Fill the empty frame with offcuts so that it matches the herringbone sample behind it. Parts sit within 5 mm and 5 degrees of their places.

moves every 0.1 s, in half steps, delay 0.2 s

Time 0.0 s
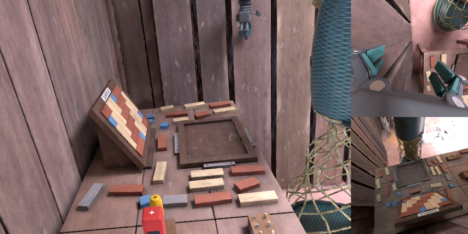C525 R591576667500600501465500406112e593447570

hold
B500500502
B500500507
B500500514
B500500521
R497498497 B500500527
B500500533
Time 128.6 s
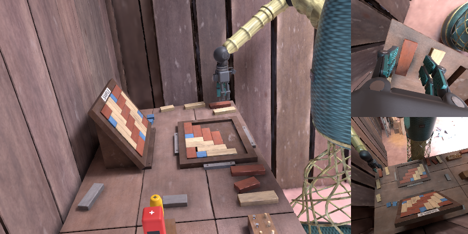C525 R550644620500600500514500401065e650524648

hold
hold
hold
R503520501500500500487
R504540505
R501540504
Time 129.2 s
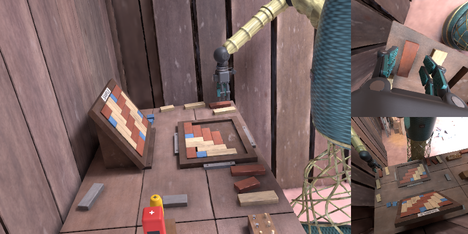C525 R550644621500600500513500401065e650525649

R500528500
R501512497
Re503508501
hold
R500500500500500500460
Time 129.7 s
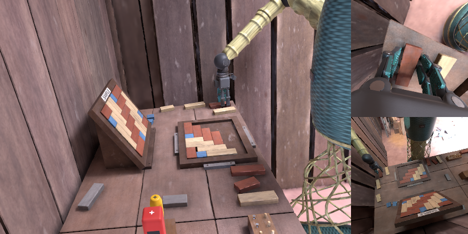C525 R551653622500600500513500401052e645525648

R500500500500500500460
R500498500500500500460
R499498498500502500461
hold
hold
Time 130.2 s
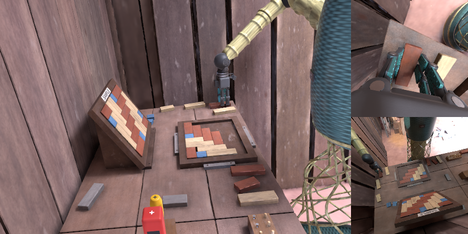C525 R551653622500600500513500401039e645526649

R502500499
hold
hold
R499498498
hold
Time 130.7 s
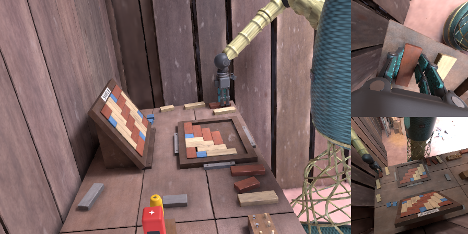C525 R551653622500600500512500401039e645526649

hold
hold
R500486500
R499472498500498500500
R498450490500496500500e523498499
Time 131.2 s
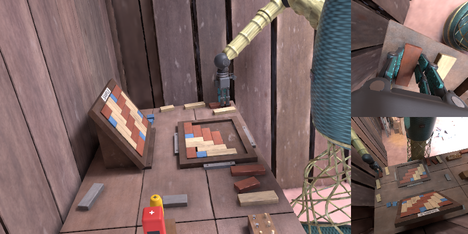C525 R551653622500600500512500401039e645525649

R499438477500492500500e527490498
R497452449500480500500e493476494
R494474425502472499500e460466492
R493490412501468497500e440462489
R496498409497466499500e439468487
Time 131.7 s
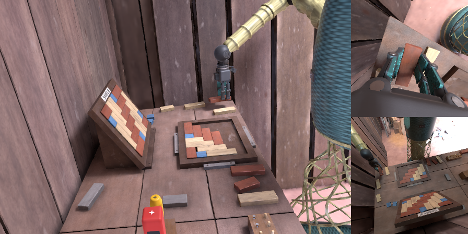C525 R550641614499600500523500403039e649523648

R496498409498464501500e439470487
R495498412498464501500e433472483
R491498411498466501500e425470478
R492498409498466501500e424472476
R494498408498464501500e421476473
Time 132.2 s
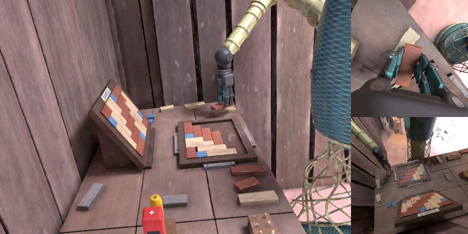C525 R549640589500600501554501416039e631513644

R495498410498464501500e419480469
R493498410498466501500e418480466
R493498410498466501500e418482461
R493498410498466501500e417484458
R493498412498466501500e418488455
